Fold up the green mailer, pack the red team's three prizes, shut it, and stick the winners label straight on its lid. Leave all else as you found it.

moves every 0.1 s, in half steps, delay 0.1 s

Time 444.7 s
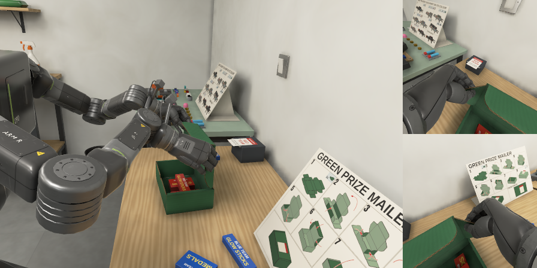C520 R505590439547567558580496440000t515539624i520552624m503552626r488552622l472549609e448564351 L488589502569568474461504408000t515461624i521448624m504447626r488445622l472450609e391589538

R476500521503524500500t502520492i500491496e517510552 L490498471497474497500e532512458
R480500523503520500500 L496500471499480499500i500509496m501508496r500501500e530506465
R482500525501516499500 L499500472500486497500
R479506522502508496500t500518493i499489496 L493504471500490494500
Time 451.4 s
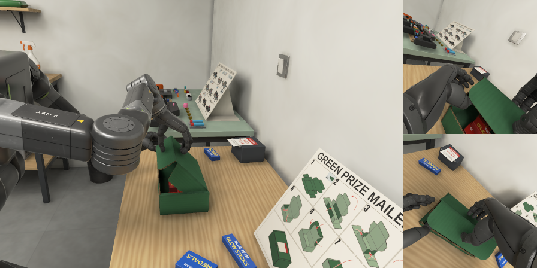C520 R477594466494600499596506526048t515515624i521578625m504578625r488578621l472581610e456555381 L468604491594533493486520403024t515474624i522434626m504434625r488434622l473432609e376603534

L423456546501512501500e438460578
Rt501500501 L435448562507526505500e422426608
L458448567515538508500e420388621
L478462550526544514500
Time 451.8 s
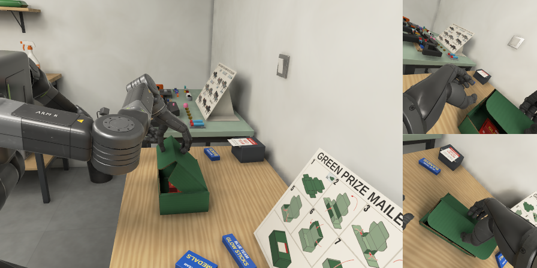C520 R477594466494600499596506526048t516515624i521578625m504578625r488578621l472581610e456555381 L455595501592535483474523406024t515473624i522434626m504434625r488434622l473432609e361589554

L486478529534548520500
Rt500501500 L492490512540548523500
L493494507543546523500
L494496503543546523500
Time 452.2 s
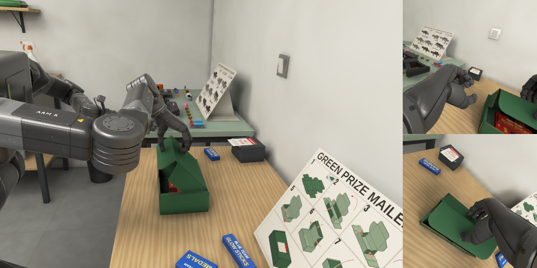C520 R477594466494600499596506526048t516515625i521578625m504578625r488578621l472581610e456555381 L452592507576555465441537429024t515473624i522434626m504434625r488434622l473432609e350567567

L494498500543544523500
Rt499501499 L496498498543544523500
L497500497544546525500
L496500496543546523500
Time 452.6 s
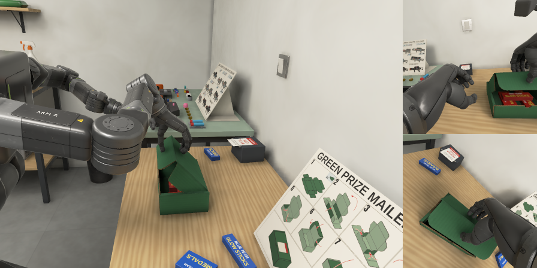C520 R477594466495600499596506526048t516515624i521578625m504578625r488578621l472581610e456555381 L450593507553577464416541464024t515473624i522434626m504434625r488434622l473432609e348556570

L496500496543546523500
L496502493546544524500
L495504491546544524500
L495504491544546525500e545476499
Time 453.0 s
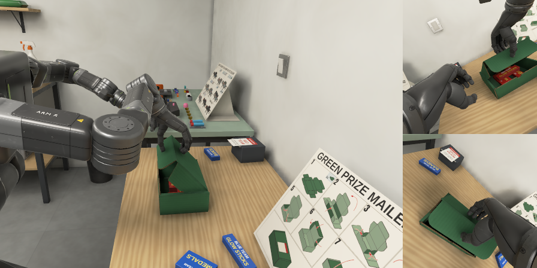C520 R477594466495600499596506526047t515516624i521578625m504578625r488578621l472581610e456555381 L448594507530593478405531504024t515473624i522434626m504434625r488434622l473432609e353550570

L495504491540544523500e553474496
Re500494500 L496500493528530516500e537484499
hold
Rt499500501
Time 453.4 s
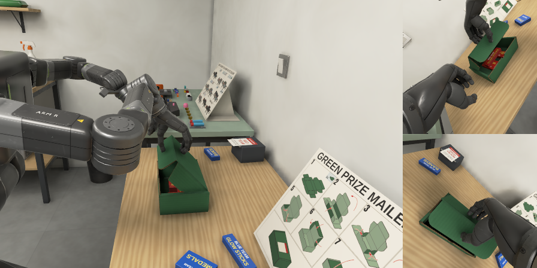C520 R477594466494600499596506526047t515516624i521578625m504578625r488578621l472581610e457555381 L447595506513599495407514534024t515473624i522434626m504434625r488434622l473432609e360547570

L496500498
hold
hold
hold
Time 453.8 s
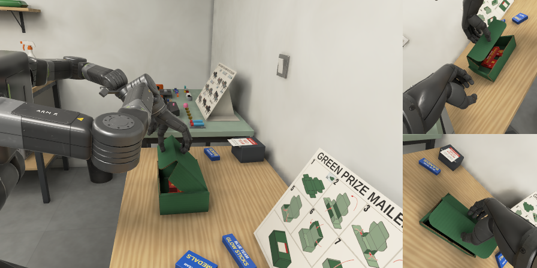C520 R477594466495600499596506526048t515515625i521579625m504578625r488578621l472581610e457555381 L447595506513599495407514534024t515473624i522434626m504434625r488434622l473432609e360547570

Rt499500500 L499498496
hold
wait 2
R489504491502510487500t500501499m500496500r500495500l500496500
R481508485504518478500
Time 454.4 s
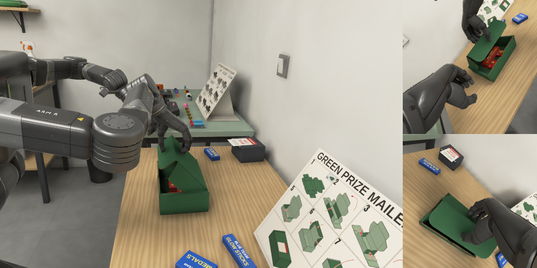C520 R477594466495600499597505526048t515515625i521579625m504578625r488578621l472581610e457555381 L447595506513599495407514534024t515473624i522434626m504434625r488434622l473432609e360547570

R479510486505516476500m500501500
R486510491504508478500t501508500i500496500m500499500l501498500
R490512495504502478500t501508500
R490512495504500478500m500497500r500499500l500498500
